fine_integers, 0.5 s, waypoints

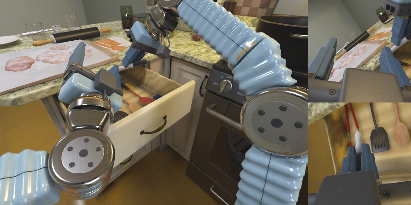R 525 -31 242, 29 58 -76, 44 -79 -43, 10. L 397 40 301, 97 -3 23, 14 -69 -71, 72. Camera 57 -18 432, 78 -16 -60, -20 -98 0
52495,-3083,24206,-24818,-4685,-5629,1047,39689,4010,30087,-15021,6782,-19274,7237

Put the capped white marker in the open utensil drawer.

56032,-744,15206,-26899,-6884,-8191,0,38345,12446,29087,-19557,5879,-18058,9400
